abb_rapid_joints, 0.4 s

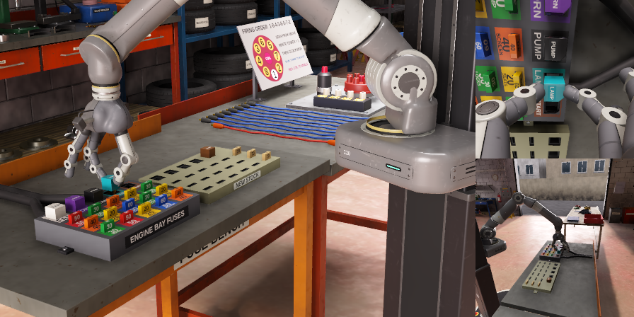R joints 32 43 -19 88 0 59 -4, 497 -443 63, 1 -3 -100, 38 -93 3, 23, tips 0 -25 175, 30 95 176, 0 21 178, -30 95 176. Torso joints 773. Base. Camera 1146 989 563, -55 -79 -29, -82 58 -2
MoveAbsJ [31.5,42.7,-19.5,88.1,0.4,58.6,-4.0], vmax, fine, tool0;
g_MoveTo 22.8;
Set_thumb [0.0,-25.0,175.3];
Set_index [30.3,95.1,176.1];
Set_middle [0.0,21.1,177.7];
Set_ring [-30.3,95.1,176.1];
Set_torso [773.1];
Set_base [0.0,0.0,0.0];

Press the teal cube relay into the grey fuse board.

MoveAbsJ [31.6,42.9,-19.3,88.5,0.8,57.9,-3.8], vmax, fine, tool0;
g_MoveTo 6.9;
Set_thumb [0.0,9.0,158.3];
Set_index [30.3,96.6,175.6];
Set_middle [0.0,-27.4,147.7];
Set_ring [-30.3,96.5,175.2];
